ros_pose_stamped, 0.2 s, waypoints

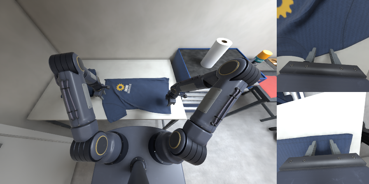R 408 -267 842, 0 0 -100, -99 12 0, 45. L 475 327 843, 0 0 -100, -99 13 0, 46. Base. Head 0 57. Camera 43 0 1588, 54 0 -84, 0 -100 0
right_pose: {position: {x: 0.4081, y: -0.2674, z: 0.8423}, orientation: {x: 0.664, y: -0.748, z: -0.001, w: 0.001}}
right_gripper: {position: 0.0454}
left_pose: {position: {x: 0.4752, y: 0.3266, z: 0.8429}, orientation: {x: 0.661, y: -0.751, z: 0.000, w: 0.002}}
left_gripper: {position: 0.0458}
base: {forward: 0.0000, left: 0.0000, turn_left: 0.000}
head: {pan: 0.000, tilt: 0.999}

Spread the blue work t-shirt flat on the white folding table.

right_pose: {position: {x: 0.4071, y: -0.2678, z: 0.8348}, orientation: {x: 0.660, y: -0.751, z: 0.001, w: -0.001}}
left_pose: {position: {x: 0.4751, y: 0.3265, z: 0.8356}, orientation: {x: 0.660, y: -0.751, z: 0.000, w: 0.002}}
base: {forward: 0.0000, left: -0.0001, turn_left: 0.000}
